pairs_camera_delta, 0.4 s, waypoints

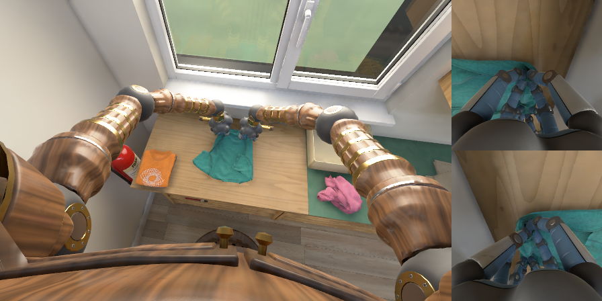R 130 -98 1208, -5 26 96, -82 53 -19, 0, tips 0 4 177, 14 -2 175, 5 24 179, -22 1 176. L -13 -118 1219, 12 29 95, -57 -76 30, 5, tips 0 13 181, 13 0 181, 0 -12 181, -14 0 181. Base. Camera 1895, 0 -47 -88

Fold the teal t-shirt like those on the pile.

R: position x=+1 y=+0 z=+0 thumb thumb_x=+0 thumb_y=-2 thumb_z=+0 index index_x=-3 index_y=+2 index_z=-2 middle middle_x=-5 middle_y=-13 middle_z=-7 ring ring_x=+5 ring_y=-1 ring_z=-3 | L: position x=-1 y=+0 z=+0 rotation rx=+0.0 ry=-0.1 rz=-0.1 grip=-5 thumb thumb_x=+0 thumb_y=-18 thumb_z=-14 index index_x=-27 index_y=+0 index_z=-21 middle middle_x=+0 middle_y=+27 middle_z=-22 ring ring_x=+29 ring_y=+0 ring_z=-22 | base forward=+0 left=+0 turn_left=+0.0
